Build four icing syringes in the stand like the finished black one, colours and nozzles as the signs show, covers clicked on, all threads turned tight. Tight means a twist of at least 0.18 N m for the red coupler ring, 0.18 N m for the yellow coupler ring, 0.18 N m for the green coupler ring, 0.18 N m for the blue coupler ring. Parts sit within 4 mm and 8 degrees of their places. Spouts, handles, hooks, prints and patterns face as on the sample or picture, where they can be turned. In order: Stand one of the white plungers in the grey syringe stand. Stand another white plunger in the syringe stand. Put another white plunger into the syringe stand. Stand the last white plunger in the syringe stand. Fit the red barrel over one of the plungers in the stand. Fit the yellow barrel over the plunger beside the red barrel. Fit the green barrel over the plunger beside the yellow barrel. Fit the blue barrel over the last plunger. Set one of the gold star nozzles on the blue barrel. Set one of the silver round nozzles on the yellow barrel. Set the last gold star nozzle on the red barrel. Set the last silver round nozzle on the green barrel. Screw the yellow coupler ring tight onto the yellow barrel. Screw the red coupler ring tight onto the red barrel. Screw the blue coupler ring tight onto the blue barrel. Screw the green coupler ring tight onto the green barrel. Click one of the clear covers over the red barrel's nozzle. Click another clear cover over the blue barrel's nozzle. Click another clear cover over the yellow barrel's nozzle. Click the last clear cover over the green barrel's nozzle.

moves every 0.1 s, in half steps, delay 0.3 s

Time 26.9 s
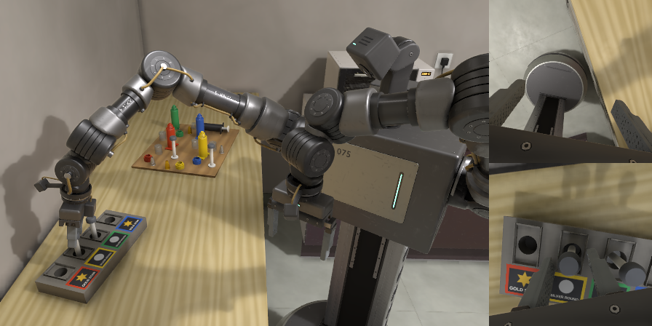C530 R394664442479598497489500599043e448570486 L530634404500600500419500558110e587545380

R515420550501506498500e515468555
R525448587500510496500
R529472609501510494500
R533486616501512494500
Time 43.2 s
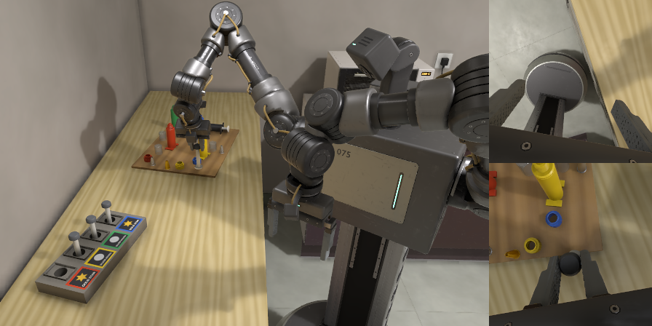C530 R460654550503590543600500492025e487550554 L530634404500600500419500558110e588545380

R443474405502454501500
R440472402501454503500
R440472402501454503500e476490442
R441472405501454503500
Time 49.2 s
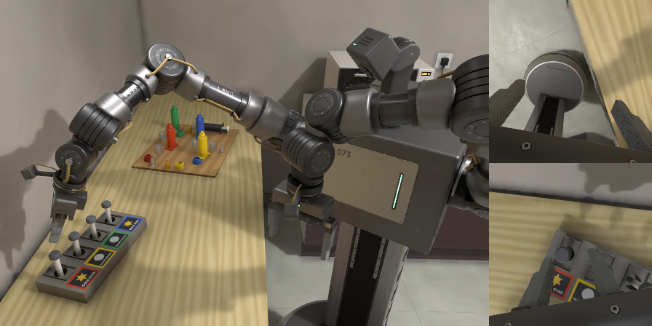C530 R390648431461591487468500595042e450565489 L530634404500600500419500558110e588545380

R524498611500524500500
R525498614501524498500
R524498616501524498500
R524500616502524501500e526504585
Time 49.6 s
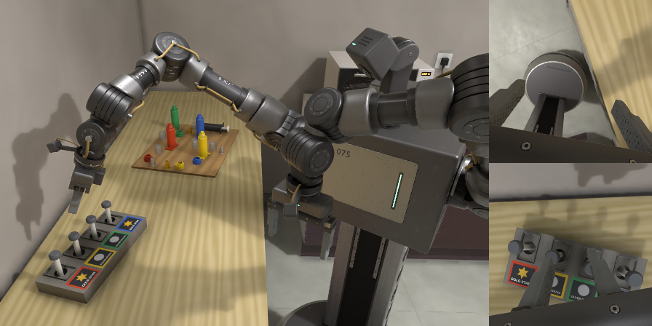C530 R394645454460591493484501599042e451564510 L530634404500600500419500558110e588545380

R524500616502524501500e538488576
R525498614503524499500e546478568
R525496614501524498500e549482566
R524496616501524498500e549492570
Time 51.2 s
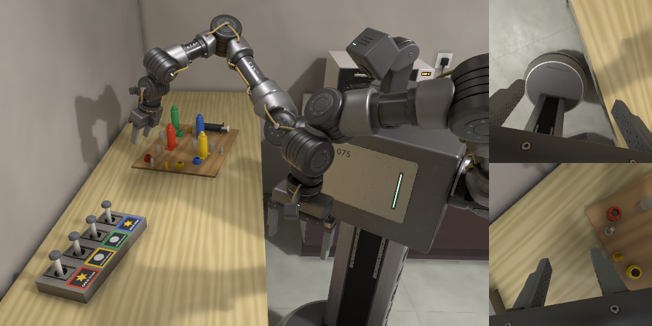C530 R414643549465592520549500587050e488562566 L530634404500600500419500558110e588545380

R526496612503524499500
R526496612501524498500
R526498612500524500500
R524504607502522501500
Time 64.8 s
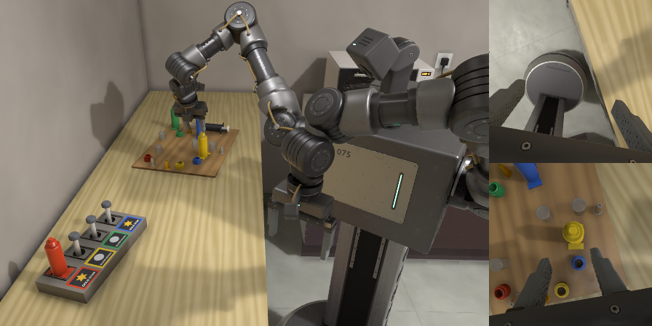C530 R459649581511591539596500472050e500551564 L530634404500600500419500558110e588545380

R504500509
hold
hold
hold
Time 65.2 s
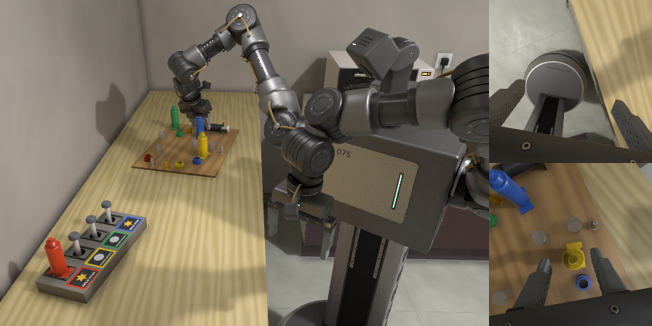C530 R463650589517591538592500460050e502553567 L530634404500600500419500558110e588545380

hold
R500514500
R503530499
R502548501
R500558500
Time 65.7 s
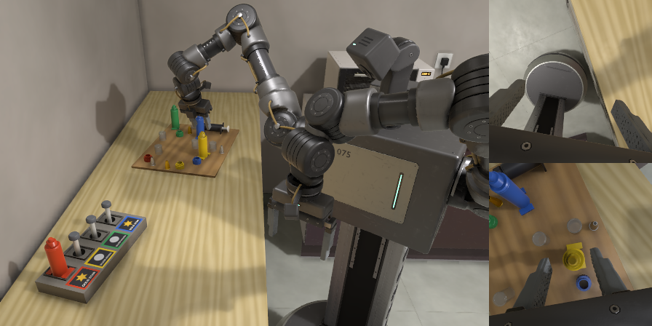C530 R463650589517591538592500460050e502553567 L530634404500600500419500558110e588545380

R498552499
R500538500
R503524499
R501514498499500502500
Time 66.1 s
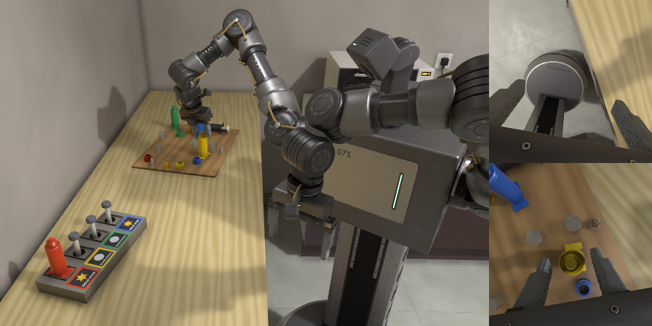C530 R463659589517591538592500460050e499558570 L530634404500600500419500558110e588545380

hold
hold
hold
R502500501500500500460
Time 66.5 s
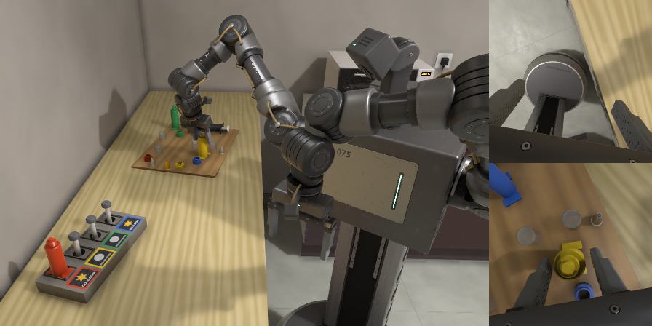C530 R463665589516591538592500460050e497562571 L530634404500600500419500558110e588545380

R502500501500500500460
R500498500500500500460
R500498500500500500461
hold
hold
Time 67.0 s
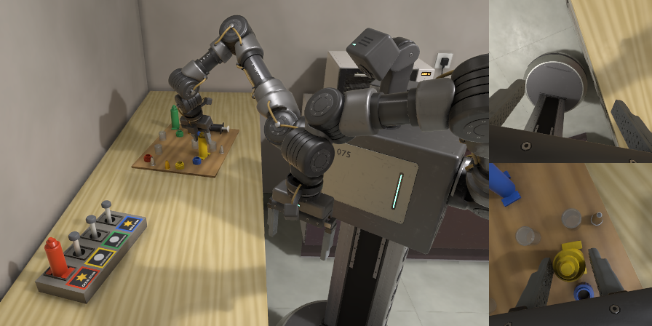C530 R463666589516591537592500460039e497562571 L530634404500600500419500558110e588545380

hold
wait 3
R501476498
R498452495500498500500
R490432477500492500500
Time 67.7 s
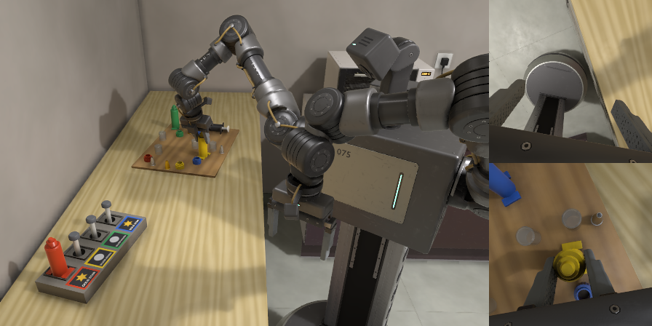C530 R463665589516591537592500460034e497562571 L530634404500600500419500558110e588545380

R477428452500484500500
R464442425500474500500
R454464406500468500500
R449476397500464500500
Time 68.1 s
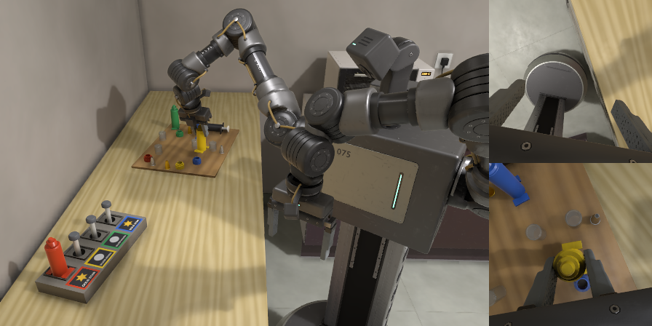C530 R461655586514591538593500464034e499557569 L530634404500600500419500558110e588545380

R447480397498464499500
R448480395498464499500
R449480393500464500500
R449480393500462500500
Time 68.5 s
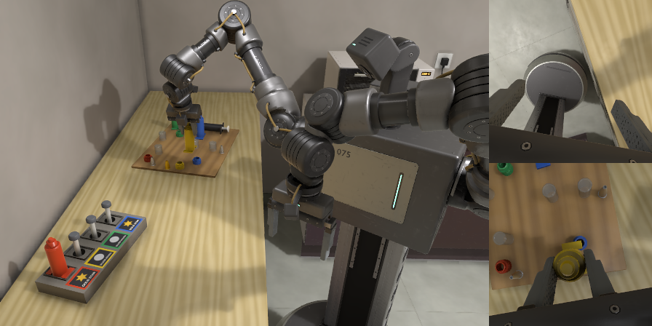C530 R452647566505591541599500486034e495550560 L530634404500600500419500558110e588545380

R448482392498462499500
R447480394498464499500
R447480394499464502500
R448480392499462502500
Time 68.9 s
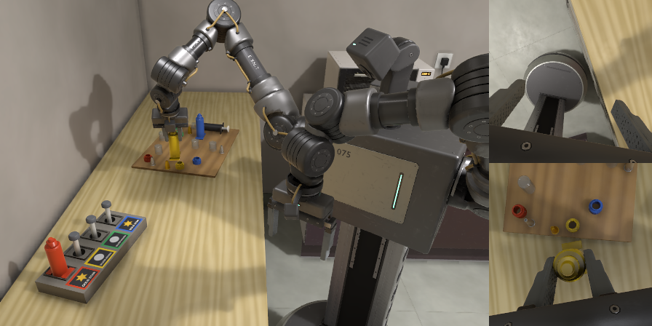C530 R441643544495591541599500513034e486547550 L530634404500600500419500558110e588545380

R448478392497462501500
R448478392498464499500
R448478392499464502500
R448480392499464502500e468502439
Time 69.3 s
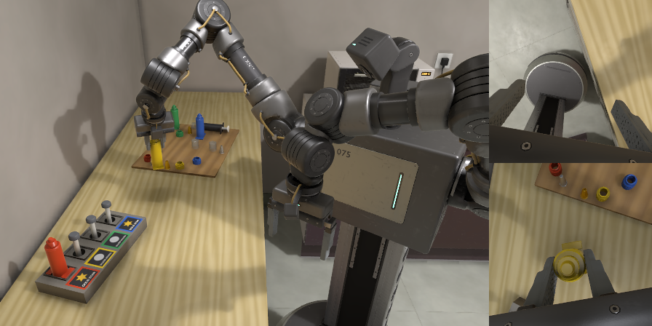C530 R430639522485591538592500538034e477545536 L530634404500600500419500558110e588545380

R448478392499462502500e469506442
R448482395500462500500e474504437
R449486393500462500500e474512437
R448492390497464501500e472516436
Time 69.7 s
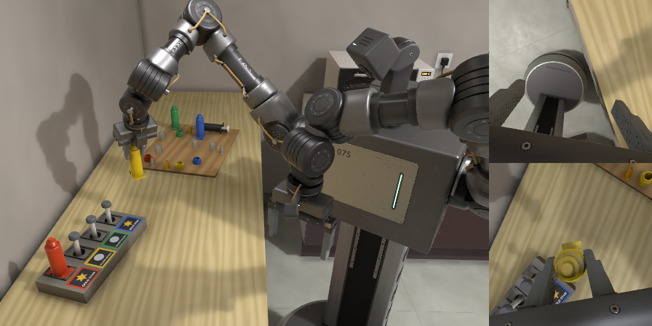C530 R419634499475591533579500561034e471543522 L530634404500600500419500558110e588545380

R448496390497464501500e472520436
R448498392499462502500e470526435
R448502392499462502500e468536436
R450512396499464502500e469536437
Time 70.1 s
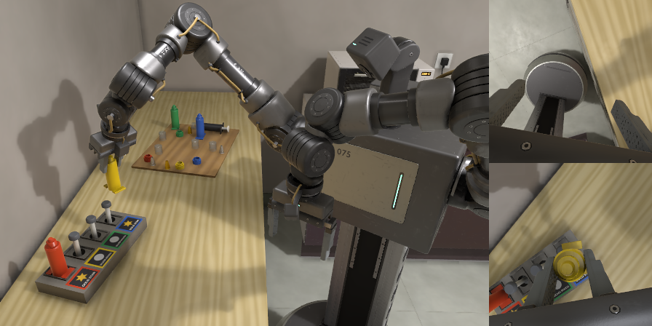C530 R409632477468592525560500580034e465546508 L530634404500600500419500558110e587545380

R455522405499468502500e469542442
R462528422499474502500e472542454
R471530442499480502500e474542468
R483522464499486502500e482530482
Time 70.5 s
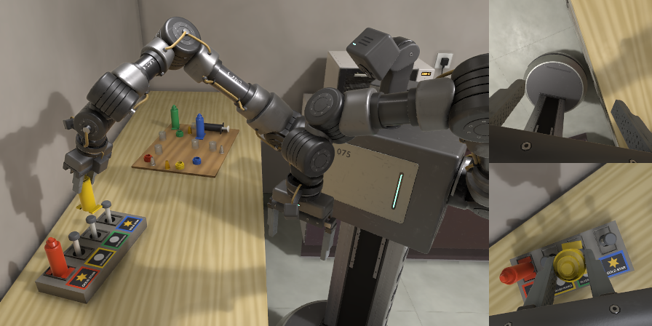C530 R399634454463592516537499593034e459552494 L530634404500600500419500558110e588545380

R490514479500492500500
hold
hold
hold
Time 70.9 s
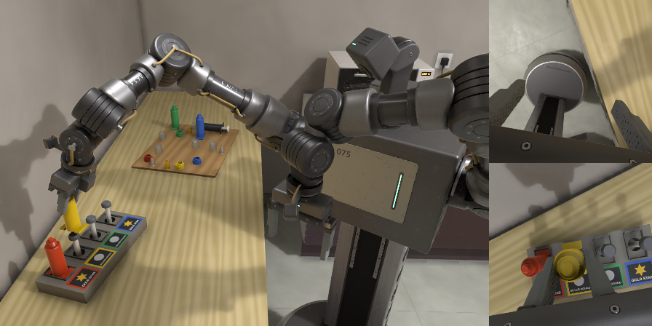C530 R393640443461591510525500597034e454560486 L530634404500600500419500558110e587545380

hold
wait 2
R501508498
R503518499
R503524499500498500500
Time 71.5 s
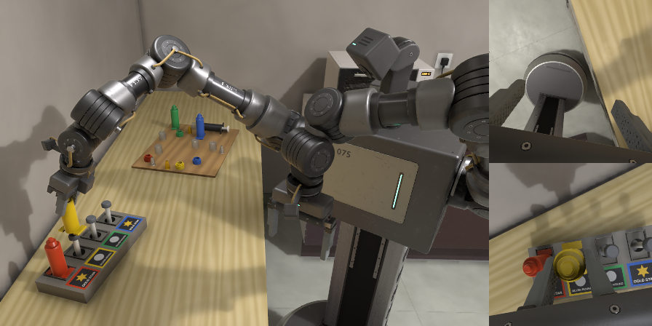C530 R393640442461591510524500597034e454561485 L530634404500600500419500558110e588545380

R500526500
R500534500
R502542501
R502554501
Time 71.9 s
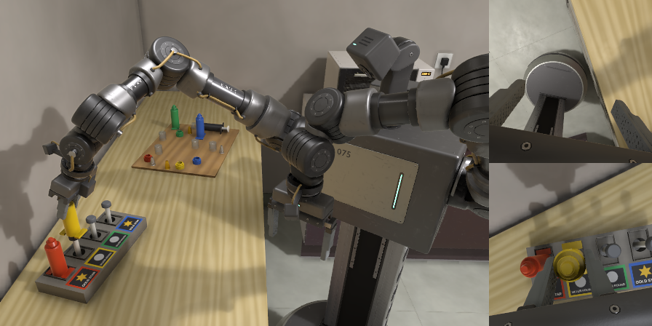C530 R393643442461591510524500597034e453562485 L530634404500600500419500558110e588545380

R499558502
R497554501
R499546502
R502536501
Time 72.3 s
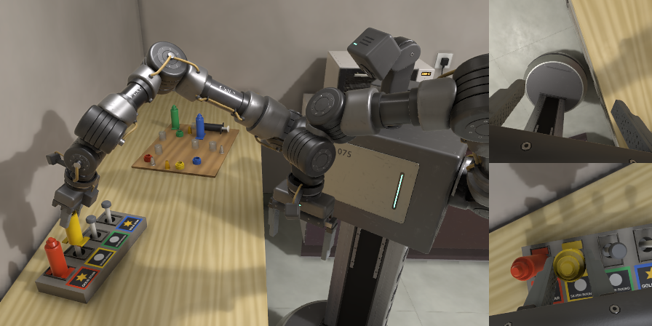C530 R393650442460591510523500597034e451566484 L530634404500600500419500558110e588545380

R502528501
R499518502
hold
hold
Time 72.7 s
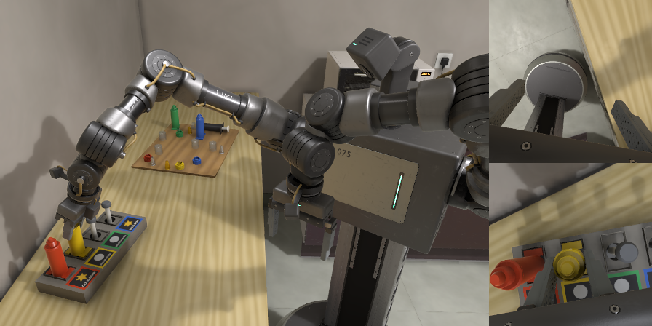C530 R393659442460591510523500597034e449570483 L530634404500600500419500558110e588545380

R499510502
R499504502498500499516
R499502502
hold
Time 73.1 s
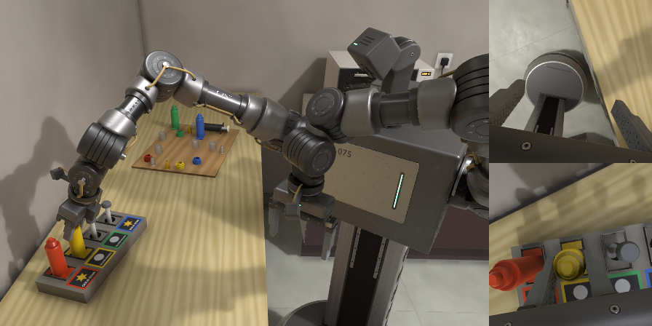C530 R393659442460591510523500597034e449570483 L530634404500600500419500558110e587545380

hold
hold
hold
hold
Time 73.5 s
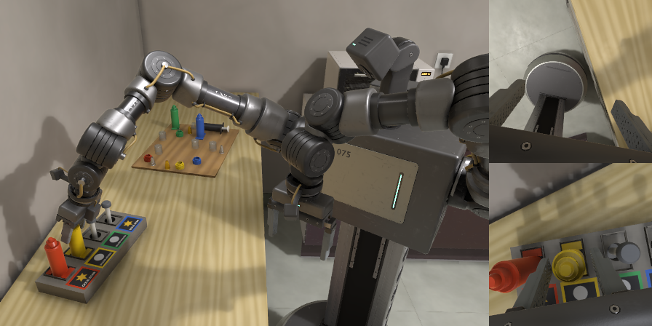C530 R393660442460591509523500597050e449570484 L530634404500600500419500558110e588545380

R500476500
R499450502
R502420505
R502404517
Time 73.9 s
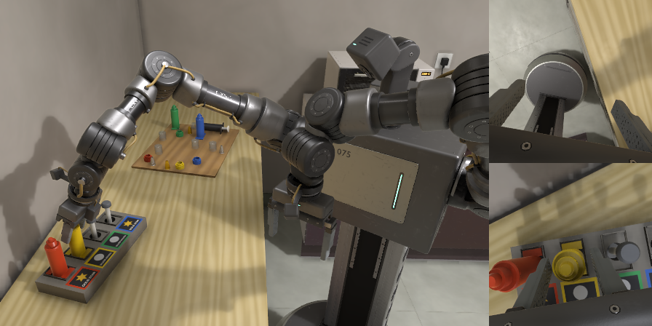C530 R393659442461591509523500597050e449570484 L530634404500600500419500558110e588545380

R499418551
R495444588
R493472611e501494604
R492490620501498498500
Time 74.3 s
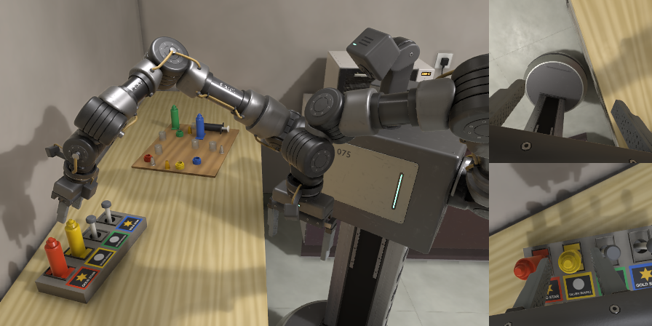C530 R393642445460591509523501597050e452562487 L530634404500600500419500558110e588545380

R493504618e506508607
R494508616502498501500e514506599
R495510614e518510597
R496510617e522510592
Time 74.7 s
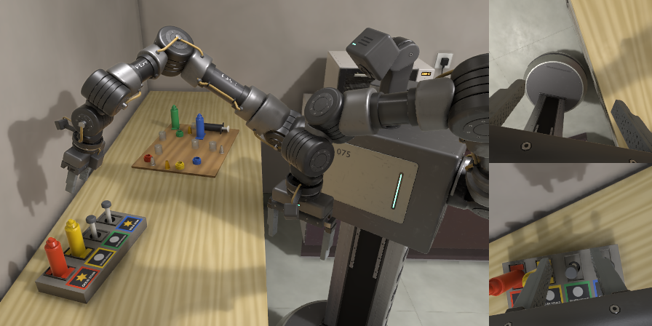C530 R392637468461592508522501597050e454560507 L530634404500600500419500558110e588545380

R495510619500500500500e526514590
R493510618500498500500
R494512616
R494512616
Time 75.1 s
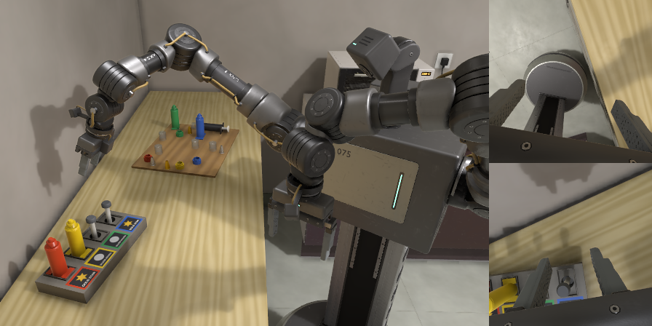C530 R390639492460591508522500598050e457562528 L530634404500600500419500558110e588545380

R496510617
R493508618502498501500
R495510619
R494510621
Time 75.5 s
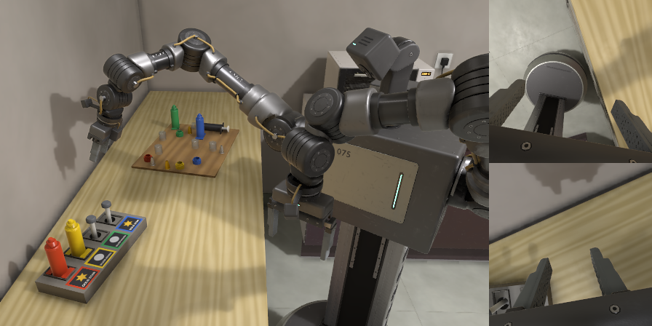C530 R389642516460591507520501598050e463568546 L530634404500600500419500558110e588545380

R495510619
R493510618
R493508618502498501500
R495508619
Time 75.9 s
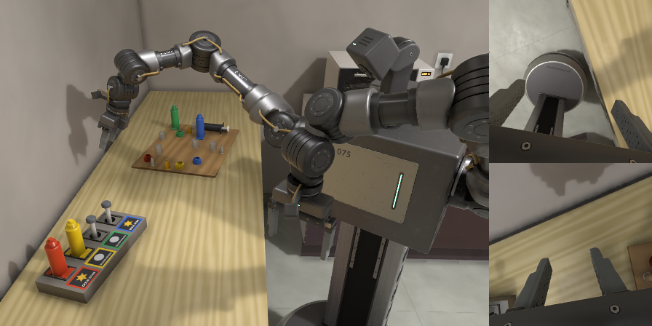C530 R388644541460591507519501598050e470572559 L530634404500600500419500558110e588545380

R495510619
R494510616
R494510616500498500500
R494510616
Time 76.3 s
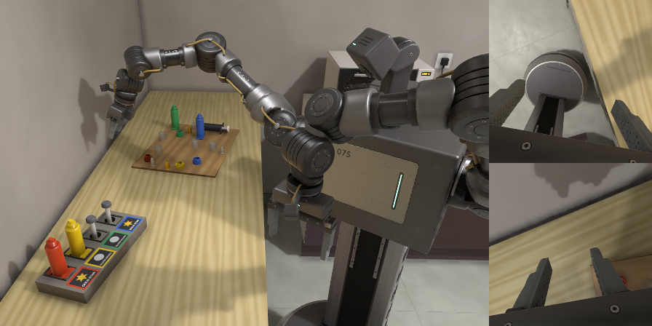C530 R386646566460591507518500598050e475574565 L530634404500600500419500558110e588545380

R493510614
R494510607
R495508592
R496506570
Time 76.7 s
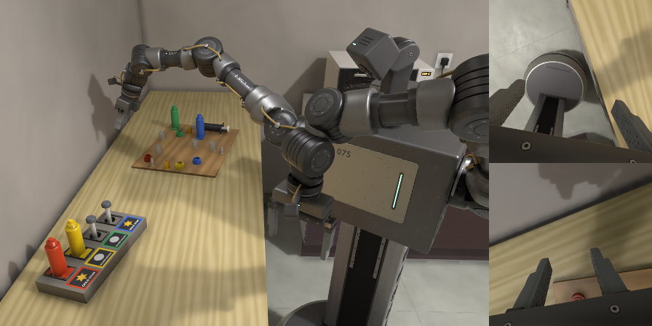C530 R385649590460591506517501599050e474578566 L530634404500600500419500558110e588545380

R497504546503500499500
R500502527
R500500513
R500498504
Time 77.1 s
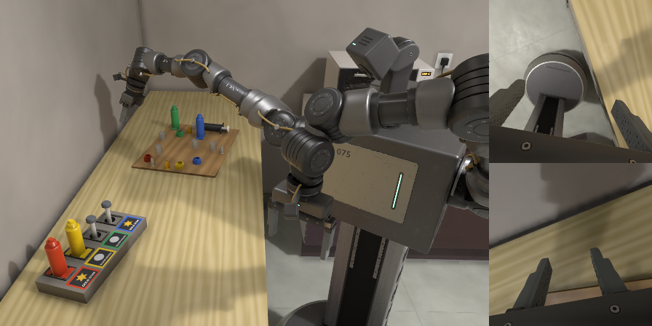C530 R384650608460591506517501599050e466587562 L530634404500600500419500558110e588545380

hold
hold
B500500495
B500500482
R501500503 B500500464
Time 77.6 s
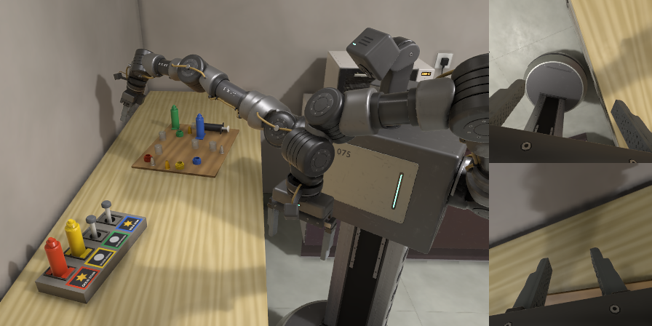C530 R384651610460591507517500599050e463590561 L530634404500600500419500558110e588545380

R504500506 B500500449
L500498504 B500500442
R503500504 B500500443
L500500500 B500500452
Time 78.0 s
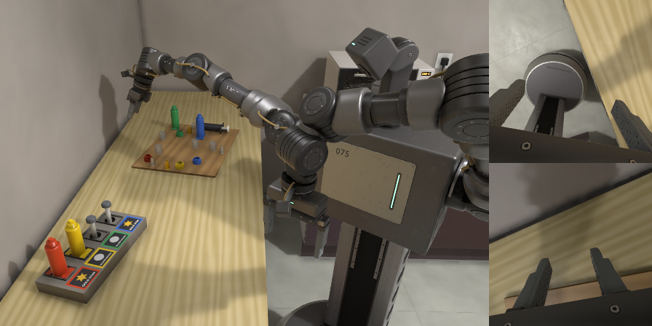C530 R391650621461591510522499597050e468591568 L526634407500600500422500563110e582545380

B500500466
R498498495 B500500485
R496498494 L502500496
hold
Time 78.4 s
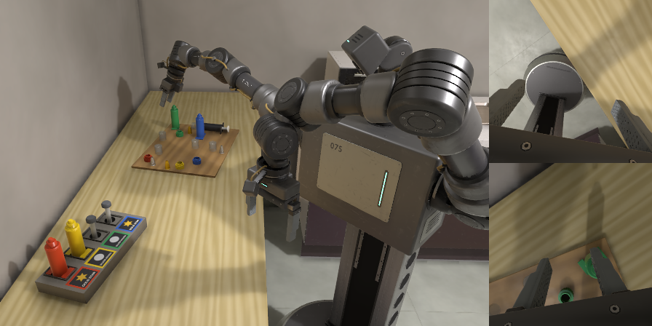C530 R419651654463591515538500592050e486591588 L516634421500600500434500575110e567545384

hold
hold
hold
hold
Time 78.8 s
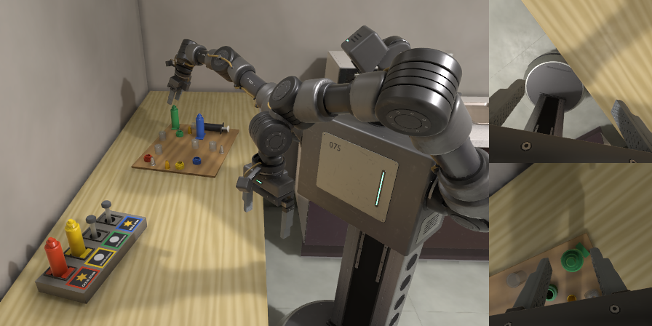C530 R424651658463591517541500591050e489590591 L514634422500600500436500576110e564545385

hold
R502508496
R502524496
R501544498500498500500
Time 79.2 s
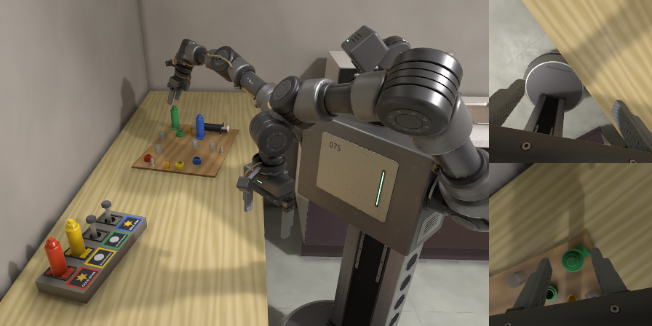C530 R423651658463591517541500591050e488590591 L514634422500600500436500576110e564545385

R501558498
R500552500
R500540500
R501524498
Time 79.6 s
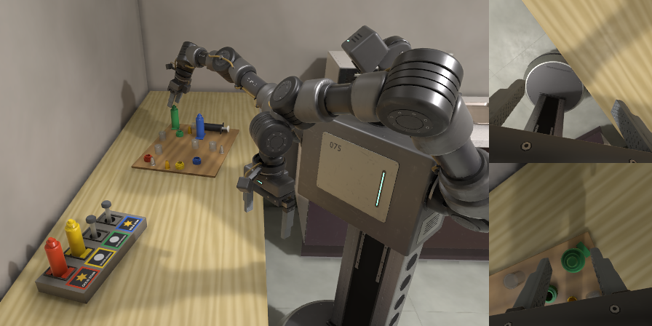C530 R424655657463591516540500592050e490592592 L514634422500600500436500576110e564545385

R501514498
hold
hold
hold
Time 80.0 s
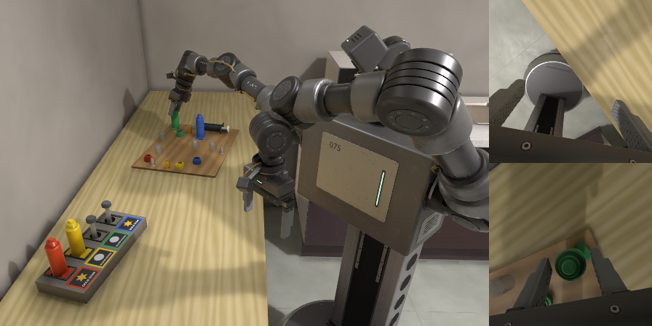C530 R424664657463591516540500592050e490597593 L514634422500600500436500576110e564545385

R502498501500500500460
R502498501500500500460
R501500498500500500460
R501500498500500500461
hold
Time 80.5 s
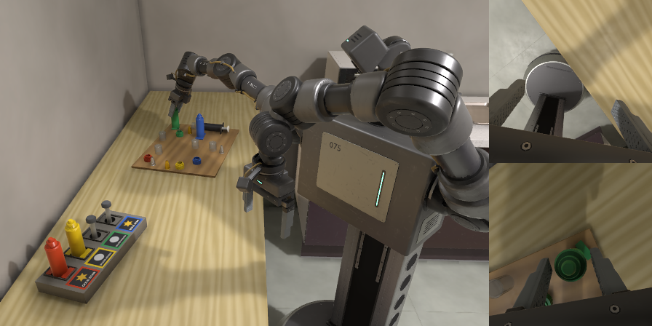C530 R424665657463591516540500592050e490598593 L514634422500600500436500576110e564545385

R500500500
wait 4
R498480490
R496460478500496500500
R495438453500492500500
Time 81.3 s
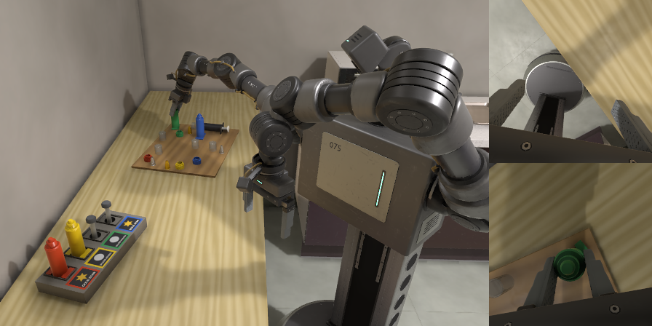C530 R424665657463591516540500592034e490597594 L514634422500600500436500576110e564545385

R493430427499488502500
R491436408499484502500
R488452397500480500500
R485470389498480499500
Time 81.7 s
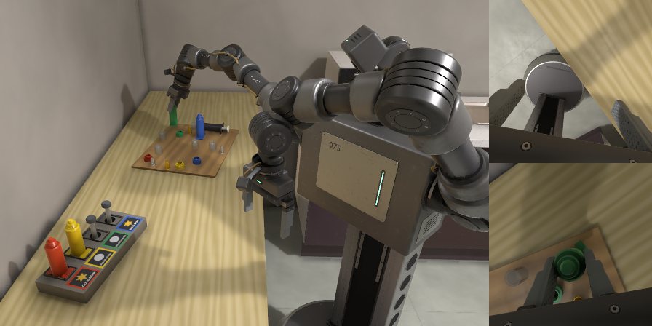C530 R423656651463591515537499593034e494590594 L514634422500600500436500576110e564545385

R483484384498480499500
R484490382498478499500
R486490383498478499500e513488500
R486488383497480501500
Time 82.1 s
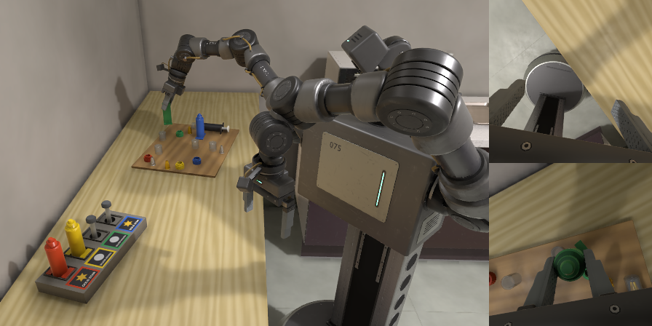C530 R420648629461591510524499597034e503577594 L514634422500600500436500576110e564545385

R484488382497480501500
R485490384500478500500
R485492384500478500500
R484490382498480499500
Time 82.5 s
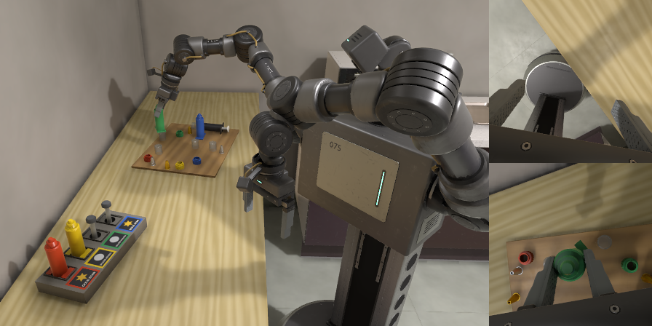C530 R417645605459591504510500600034e507574594 L514634422500600500436500576110e564545385

R485488384498480499500
R485488384498478499500
R486490383500478500500
R486490383500480500500
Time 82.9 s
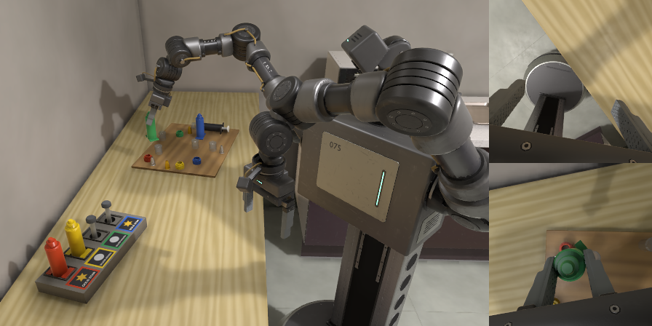C530 R414643581460591498495500600034e503571591 L514634422500600500436500576110e564545385

R487490385500480500500
R485490384497480501500
R485488384497480501500
R485488384498480499500
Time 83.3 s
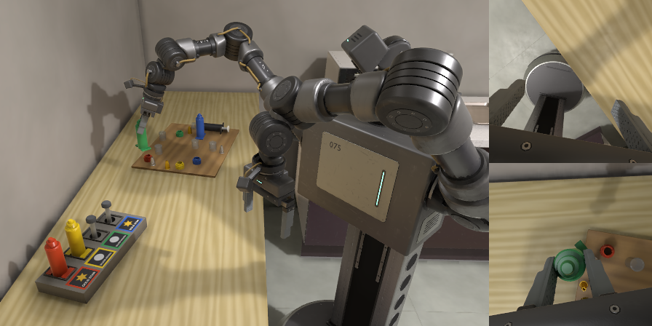C530 R411641556461592493480499598034e496570586 L514634422500600500436500576110e564545385

R486488383500478500500
R486488383499478502500
R488488384499478502500
R487488385498480499500
